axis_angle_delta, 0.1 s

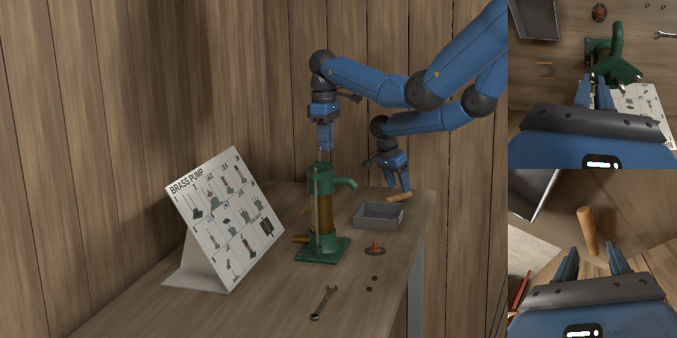R 463 -417 847, -20 -28 -94, 82 -57 0, 52. L 600 -47 1070, -1 0 -100, 13 99 0, 14. Base. Camera 141 1584 1497, 37 -89 -27, -93 -37 -6

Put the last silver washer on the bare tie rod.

right position: 0.0 0.0 0.0
left position: 0.5 0.0 -1.0; rotation: -0.55 -0.84 -0.01 0.5; gripper: 0.4
base: 0.0 0.0 0.0
